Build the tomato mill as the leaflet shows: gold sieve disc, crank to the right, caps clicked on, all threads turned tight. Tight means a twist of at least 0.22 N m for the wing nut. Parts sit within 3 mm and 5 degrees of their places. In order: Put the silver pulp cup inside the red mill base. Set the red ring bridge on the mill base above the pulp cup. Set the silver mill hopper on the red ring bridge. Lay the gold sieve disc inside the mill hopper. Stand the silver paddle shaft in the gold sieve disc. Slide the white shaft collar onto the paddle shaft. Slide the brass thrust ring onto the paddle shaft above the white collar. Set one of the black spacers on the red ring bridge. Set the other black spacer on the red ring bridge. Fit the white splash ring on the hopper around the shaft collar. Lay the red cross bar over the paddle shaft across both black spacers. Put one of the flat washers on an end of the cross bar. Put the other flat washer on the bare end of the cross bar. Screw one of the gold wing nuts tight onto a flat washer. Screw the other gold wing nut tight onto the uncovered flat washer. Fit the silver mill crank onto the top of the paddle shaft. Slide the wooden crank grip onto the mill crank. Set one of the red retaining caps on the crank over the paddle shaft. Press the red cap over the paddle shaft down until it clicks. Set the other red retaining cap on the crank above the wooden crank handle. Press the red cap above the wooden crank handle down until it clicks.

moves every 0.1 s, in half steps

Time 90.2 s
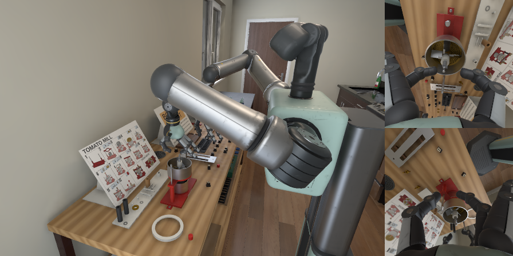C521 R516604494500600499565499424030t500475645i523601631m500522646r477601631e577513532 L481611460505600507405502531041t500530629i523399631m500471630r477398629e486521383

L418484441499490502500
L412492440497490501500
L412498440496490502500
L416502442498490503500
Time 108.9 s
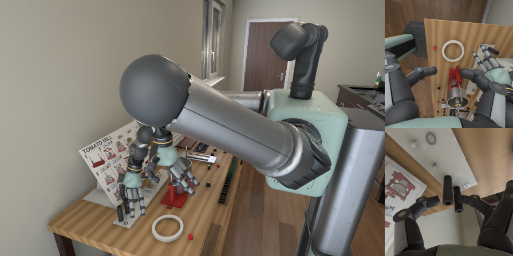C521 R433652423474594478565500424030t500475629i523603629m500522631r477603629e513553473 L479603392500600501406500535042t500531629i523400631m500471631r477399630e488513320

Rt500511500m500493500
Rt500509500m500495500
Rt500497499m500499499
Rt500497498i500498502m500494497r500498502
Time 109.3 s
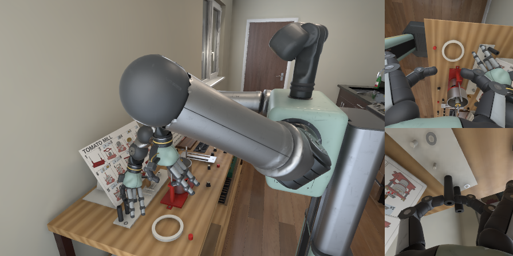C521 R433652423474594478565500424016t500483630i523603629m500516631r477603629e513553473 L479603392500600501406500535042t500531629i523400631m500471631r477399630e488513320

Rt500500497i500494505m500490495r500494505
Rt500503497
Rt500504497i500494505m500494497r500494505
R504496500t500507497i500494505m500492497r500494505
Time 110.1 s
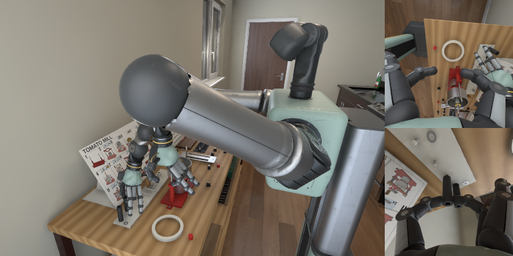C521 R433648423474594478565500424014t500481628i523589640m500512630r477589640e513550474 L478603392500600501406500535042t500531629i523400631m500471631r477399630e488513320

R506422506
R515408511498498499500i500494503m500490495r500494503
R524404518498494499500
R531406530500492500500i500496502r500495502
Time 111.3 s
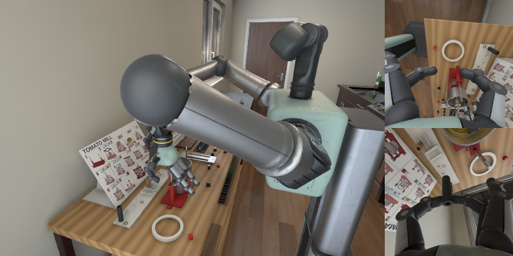C521 R461607450478594474574499433013t500481628i523578645m500512631r477578645e539519510 L479603393500600501406500535042t500531629i523400631m500471631r477399630e488513320

R576478569499492497500e569484561
R576478569498492499500e573490558
R574478568500492500500
R574478568501492498500
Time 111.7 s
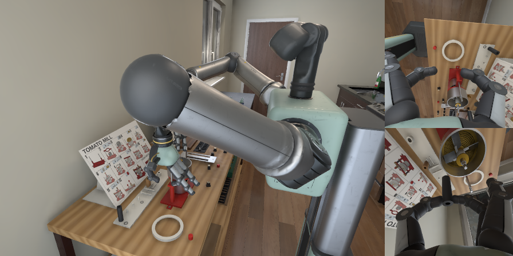C521 R477602466480594472578498438013t500481628i523578645m500512631r477578645e556517524 L479603393500600501406500535042t500531629i523400631m500471631r477399630e488513320

R572478567499492497500
R569482565499494497500t500505499m500490494
R566486561501494498500
R552500546501494498500e551508523
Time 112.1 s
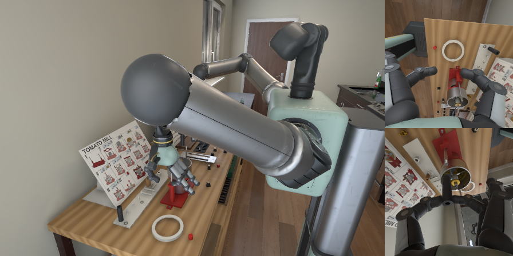C521 R492598481482594471581498442014t500481629i523578645m500512630r477578645e574519534 L479603393500600501406500535042t500531629i523400631m500471631r477399630e488513320

R526520522e519510511
R509524505e498508503
R503512499
R501502498
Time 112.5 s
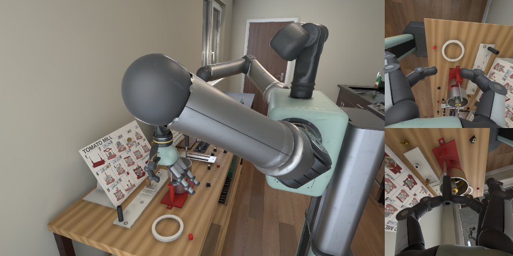C521 R496602484483594471582497443014t500481629i523578645m500512630r477578645e577520536 L479603393500600501406500535042t500531629i523400631m500471631r477399630e488513320

hold
hold
hold
hold
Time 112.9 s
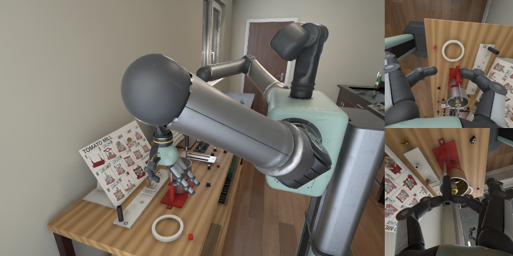C521 R496602484483594471582497443014t500481629i523578645m500512630r477578645e577520536 L479603393500600501406499535042t500531629i523400631m500471631r477399630e488513320

R500498496
hold
hold
hold
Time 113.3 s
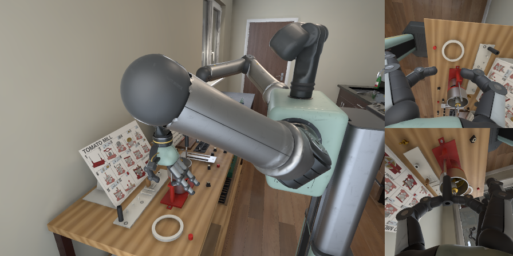C521 R496602483483594471582497443014t500481629i523578645m500512630r477578645e576520536 L479603393500600501406500535042t500531629i523400631m500471631r477399630e488513320

R500498500500498500500
R499500502
R499504502
R500506500
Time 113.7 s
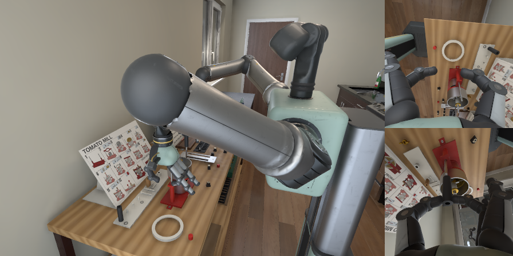C521 R495603484484594471582497444014t500481629i523578645m500512630r477578645e576520536 L479603393500600501406500535042t500531629i523400631m500471631r477399630e488513320

R503506499
R503506499
hold
hold
hold
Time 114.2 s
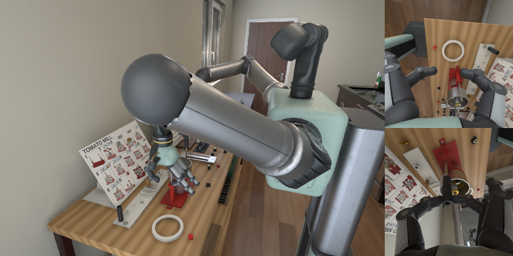C521 R495604484483594471582497444014t500481629i523578645m500512630r477578645e576521536 L479603393500600501406500535042t500531629i523400631m500471631r477399630e488513320

R502520497 L482516508t500496500i500498498m500503500e493502517
R501542498 L459534518t500498499m500503499r500499499
R502556501 L441548526t500495499i500500499m500507498r500501501
R502560501 L428558532t500498500i500497497m500502500r500499499
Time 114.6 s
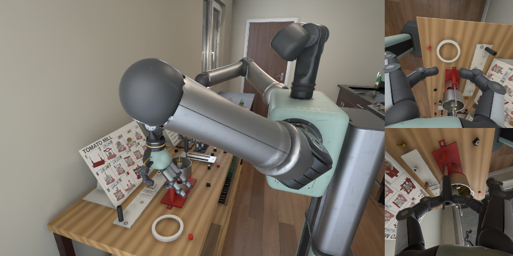C521 R495612484484594471582497444014t500481629i523578645m500512630r477578645e574524537 L471610397500600501406500535036t500528629i523401632m500475630r477399631e485516326

R503562499e482544511 L424562532t500498499i500497497m500503499r500499499
R503560499e483542509 L425560533t500501500m500499501r500498498
R504552498 L425562533t500500501i500498498
R503536499 L428560532501500503500r500497497
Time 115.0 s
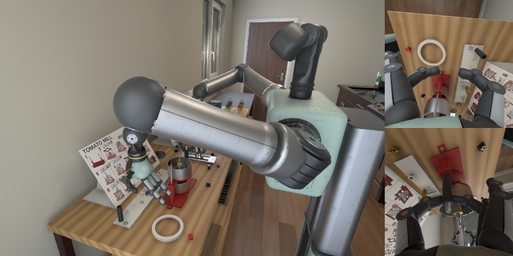C521 R495625484484594471582497444014t500481629i523578645m500512630r477578645e571532538 L453624405501600501406501535033t500527629i523402633m500476630r477400631e478524339

R503518499 L425560533e480540567
L425560533i500495495e483544573
L428558532501500503500t500500499e484558567
L435554529e487566562
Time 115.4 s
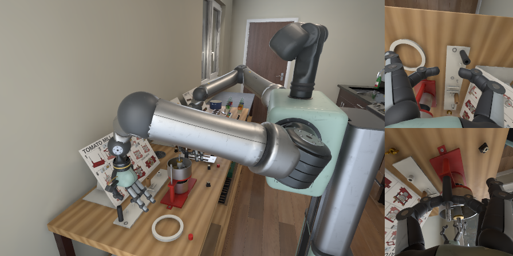C521 R495628484483594471582497444013t500481629i523578645m500512630r477578645e570533539 L439636411500600500406500534034t500527629i523403634m500475630r477400631e474534354

L450542522
L470530512
L487514506
L499504502501500503500
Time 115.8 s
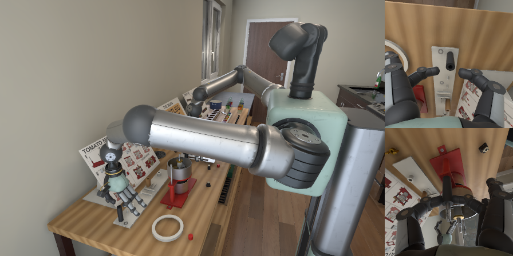C521 R495628484483594471583497444014t500481629i523578645m500512630r477578645e570533539 L429645416500600501406500534034t500527629i523402634m500475630r477400631e473542362

hold
hold
hold
hold
L502498497
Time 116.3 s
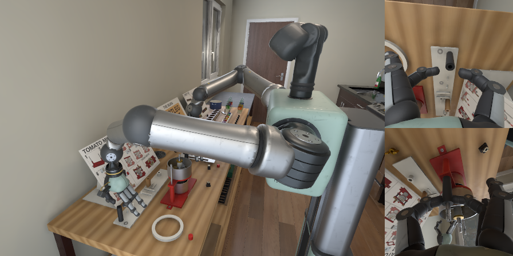C521 R495628484483594471582497444014t500481629i523578645m500512630r477578645e570533539 L429645416499600501406499534034t500527629i523402634m500475630r477400631e473542361

hold
hold
L501498498
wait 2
L503514499
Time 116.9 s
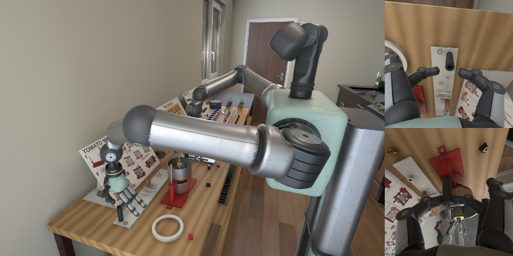C521 R495628484483594471582497444014t500481629i523578645m500512630r477578645e570533539 L429645416499600501406499534034t500527629i523402634m500475630r477400631e473542361

L502526501
L502528501
L501524498
L502514497
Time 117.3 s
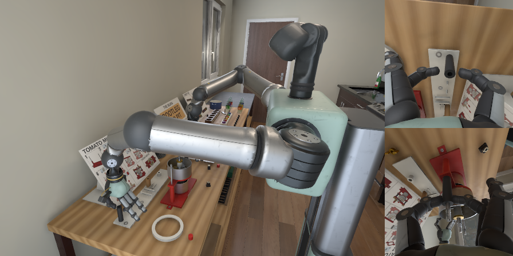C521 R495628484483594471582497444014t500481629i523578645m500512630r477578645e570533539 L429651416499600501406499534034t500527629i523402634m500475630r477400631e473546363

hold
L503498499
hold
Rt500504498m500492495 L503500499501500498500t500498500m500501500r500498498
Rt500501500m500497499 Lt500495500m500505500
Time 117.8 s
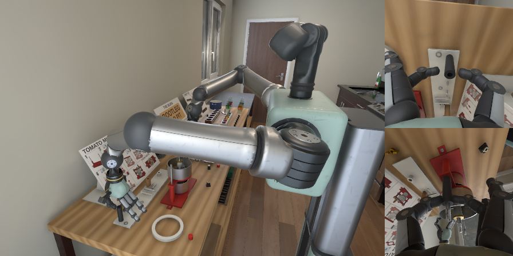C521 R495628484483594471582497444014t500481629i523578645m500512630r477578645e570533539 L429652416500600501406500534033t500526629i523402634m500476630r477400632e473546363

Rt500499500m500500501 Lt500491500m500508500
Rm500501500 Lt500489500m500511500
Rt500499500 Lt500499500m500501500
Rt500499500m500501499 Lt500501499i500496497m500503498r500498498
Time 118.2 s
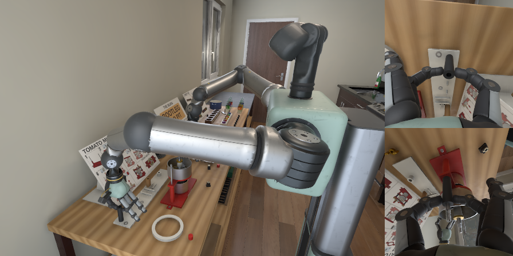C521 R495628484483594471582497444017t500480629i523578645m500514631r477578645e570533539 L429652416500600501406500534019t500519629i523402633m500483631r477401632e473546363

Rt500497500m500503500 L502498497t500499498i500499499m500506496r500501501
Rt500493500i500508496m500509500r500508496 Lt500495497i500503502m500510495r500504503
Rt500491501i500514492m500511500r500514492 Li500507505m500508497r500506505
R502498497t500495500i500519488m500508500r500517489 Lt500494498i500506505m500508498r500506505
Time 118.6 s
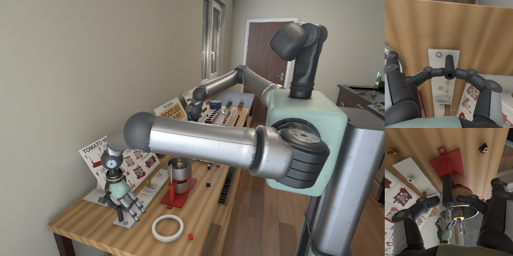C521 R495628484483594471582497444032t500473629i523588640m500523630r477587640e570533539 L429652416500600501406500534015t500519628i523406636m500486629r477405636e473546363

Rt500498500i500513491r500513491 Li500507505r500507505
Rt500501500i500511492r500511492 Lt500494498i500507504m500508497r500504503
Rt500501500 Lt500493498i500505503m500509496r500502501
Ri500504496r500505496 Li500506503m500510495
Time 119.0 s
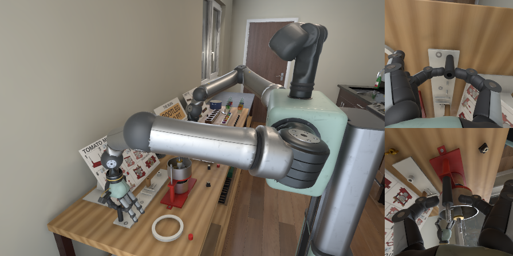C521 R495628484483594470582497444034t500473629i523601631m500525631r477600631e570533539 L429652416500600501406500534015t500518628i523413640m500486630r477412640e473546363

Ri500502498 Li500507504
Rr500502498 L501492498t500494497r500503502
R503494499502500501500 L501486498i500505502r500505503
R507480500503498499500 L503472499
